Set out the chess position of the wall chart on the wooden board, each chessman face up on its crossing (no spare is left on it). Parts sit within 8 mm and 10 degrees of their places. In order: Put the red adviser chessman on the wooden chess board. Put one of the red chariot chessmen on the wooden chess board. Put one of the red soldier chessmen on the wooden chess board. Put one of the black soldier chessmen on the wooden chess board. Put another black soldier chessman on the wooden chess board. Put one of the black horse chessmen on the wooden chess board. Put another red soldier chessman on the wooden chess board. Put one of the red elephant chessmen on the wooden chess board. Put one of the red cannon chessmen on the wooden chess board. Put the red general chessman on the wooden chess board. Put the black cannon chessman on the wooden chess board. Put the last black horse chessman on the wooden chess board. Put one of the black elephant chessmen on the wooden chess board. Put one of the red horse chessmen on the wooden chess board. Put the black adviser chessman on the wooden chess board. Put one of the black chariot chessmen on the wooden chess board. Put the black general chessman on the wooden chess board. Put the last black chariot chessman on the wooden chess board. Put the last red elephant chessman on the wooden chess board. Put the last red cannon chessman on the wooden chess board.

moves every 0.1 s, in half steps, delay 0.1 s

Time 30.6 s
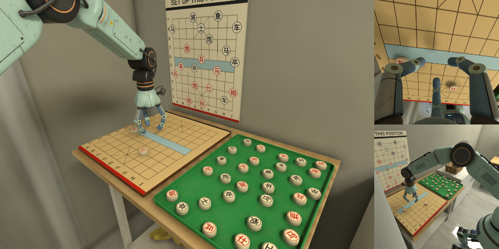C525 R465585433499600501542501409053t500465647i530517647m470517646e436482362

R593500436498498499500
R591498437
R591500437
R591500437
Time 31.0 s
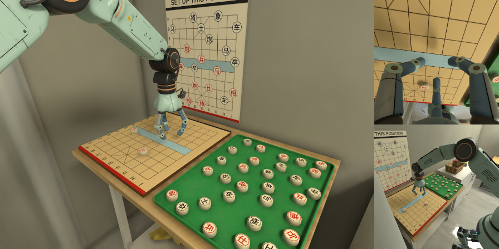C525 R485584419499600501543501410053t500465647i530517647m470517646e444479355

R590500439
R591500437
R591502437
R591502437
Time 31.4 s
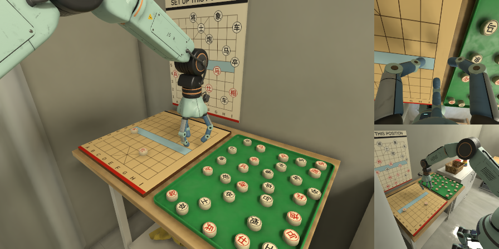C525 R505584405499600500543501410053t500465647i530517647m470517646e453480349

R589506438
R587508439
R582508443
R574510449
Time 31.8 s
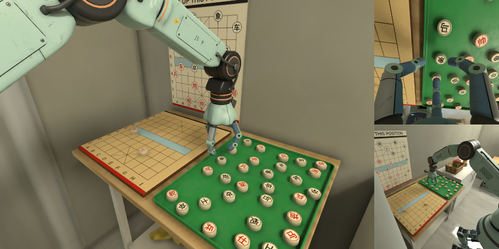C525 R525585391499600500543501410053t500465647i530517647m470517646e463484344

R561512459500498500500
R541512471
R525512482
R511508493
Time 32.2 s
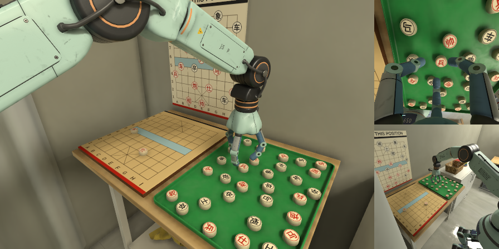C525 R538588382499600500544501410053t500465647i530517647m470517646e471491340

R504502498
hold
hold
R500510500t500505500i495497500m504498500
R500520500
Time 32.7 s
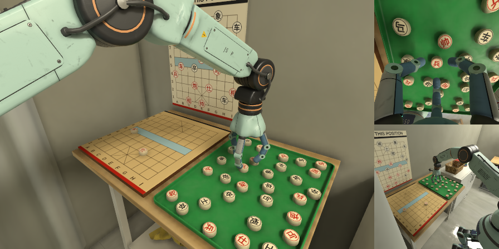C525 R540589381499600500544500410053t500465647i530517647m470517646e472492340

R500524500501500498500t500505500m504498500
R500524500t500505500i495497500m504498500
R498520499t500505500i495497500m504498500
R500514500t500505500i495497500m504498500
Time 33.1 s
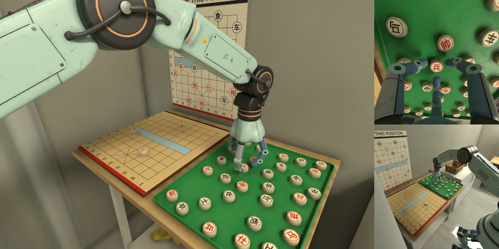C525 R540593381500600501544501410042t500471647i525514647m474515646e472494340

Rt500505500i495497500m504498500
Rt500505500i495497500m504498500
R500500500t500505500i495497500m504498500
Rt500505500i495497500m504497500
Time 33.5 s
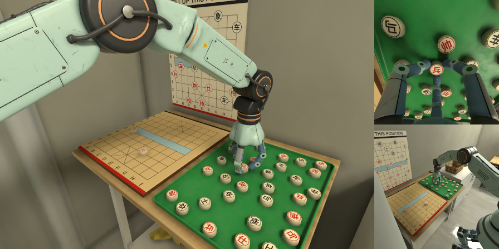C525 R540595381500600501544501410030t500478647i519511647m479512647e473494340

Rt500501499i498499499m501499499
Rt500504498i494496497m505497498
R500494500m506497497
R500486500
R500474500m505497498
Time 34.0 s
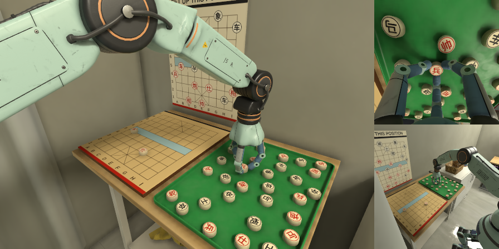C525 R540595381500600501544501410026t500479647i517510647m480511646e473494340

R500468500i494497497
R500478500
hold
hold
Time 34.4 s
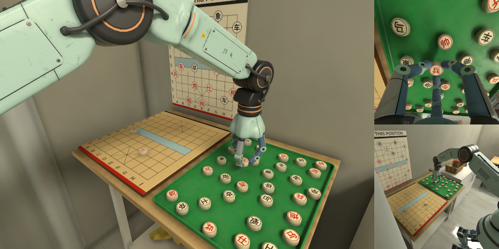C525 R539589381500600501544501410026t500479647i517509647m480511646e471491339

hold
R492492507
R479486516497502500500
R462484531
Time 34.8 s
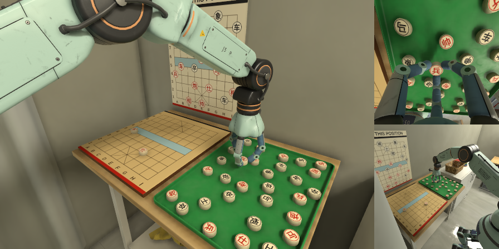C525 R538588382500600501543500410026t500479647i517510647m480511646e471491340

R445488546
R429488556500502500500
R420490564
R412492571500502500500
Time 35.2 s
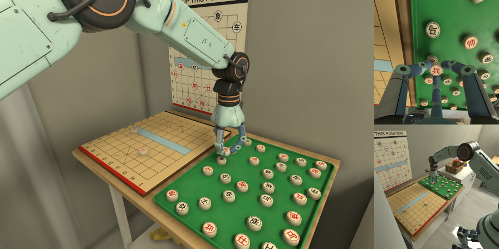C525 R525585393500600500542500409026t500479647i517510646m480511646e465486344

R409494575
R406494576502502501500
R406498576502504501500
R407502574
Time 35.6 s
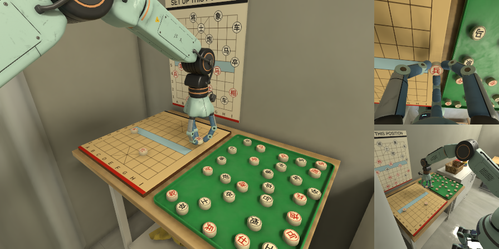C525 R506584409500600500541500409026t500479647i517510646m480511646e455483350

R409506575499502502500
R410508574
R418510567502502501500
R428510558502502501500t500505498i496497498
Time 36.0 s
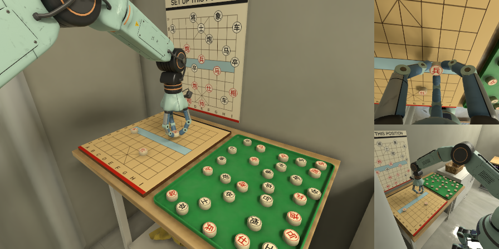C525 R486586425500600499539499408026t500479647i517510646m480511646e446484358

R437512549500502500500
R458512536
R474514523
R488520508
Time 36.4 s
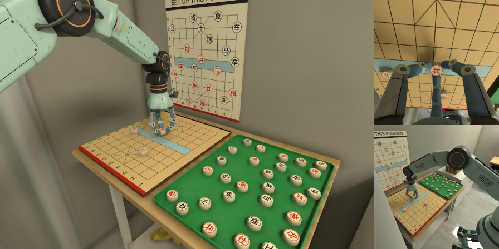C525 R474588435500600499538499408026t500480646i517510647m480511646e440488364

R496526502502500501500
R500522500
R500514500
R500508500
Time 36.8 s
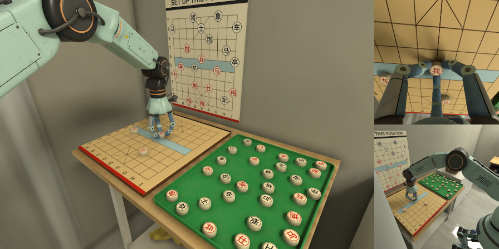C525 R473593436500600500538500407026t500480646i517510647m480511646e440491366

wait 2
R500502500t500502499i497498499m503498499
R500500500t500499500i500500501m501500500
Rt500498500i502501500m498501500
R500500500t500496500i504502500m496502500
R500496500t500489500i511506499m490505500
R500490500t500488500i512507500m490506500
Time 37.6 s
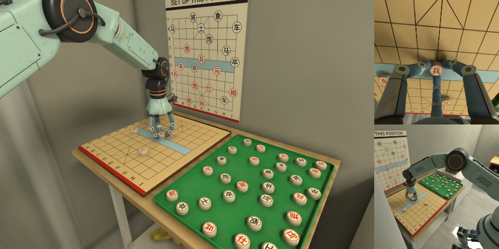C525 R473593436500600500538500407030t500478646i519511647m479513646e440491366

R500482500i509505500m494504500
R501476498
R509476492500502500500
R519482482500504500500
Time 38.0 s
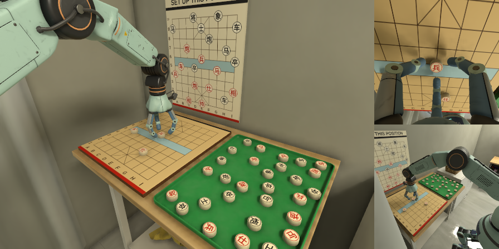C525 R473590436500600500538500407052t500466646i530517647m470518647e440489365

R534488468500506500500
R548488454500508500500
R563488438500510500500
R573490428500510500500
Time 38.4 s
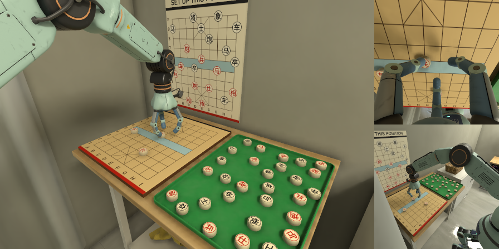C525 R480586429500600500534500406053t500466646i530517647m470518647e442485361

R580494423498512499500
R581494422498514499500
R581496419500512500500
R584498418500512500500
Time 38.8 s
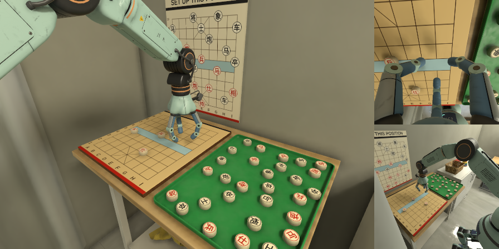C525 R497585412500600500525500403053t500466646i530517647m470518647e449480353

R582500420498514499500
R580502420498514499500
R580502420500512500500
R584500418500512500500
